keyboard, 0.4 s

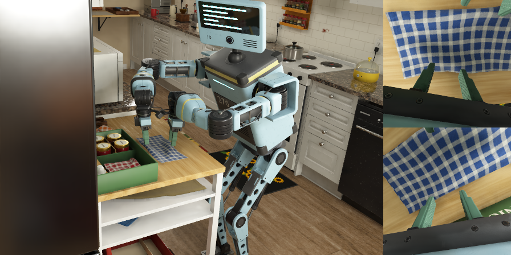R -165 801 1737, 8 100 2, 24 0 -97, 49. L -41 801 1736, -8 100 -1, -23 -1 97, 48. Base. Camera 848, 2 39 92, 100 -6 0

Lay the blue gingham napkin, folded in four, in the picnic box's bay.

R> d14 f4 s18 q11 x1 L> a4 f2 w25 q11
